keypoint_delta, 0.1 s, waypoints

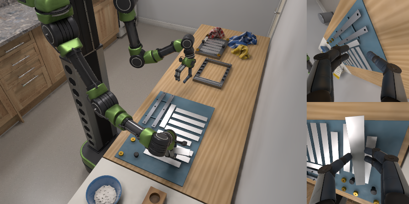R 99 949 650, 27 94 19, -26 26 -93, 27, tips 0 -22 145, 12 22 146, -12 22 146. L 175 900 1140, -37 78 -51, 77 56 30, 42, tips 0 30 145, 12 -29 147, -12 -29 147. Base. Camera 1904, 0 69 72, 100 0 0

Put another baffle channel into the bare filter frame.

R505499551547456530563464560t500515495i500487496m500488497 L537529456453448444464427479i500501500m500501500 B500499500
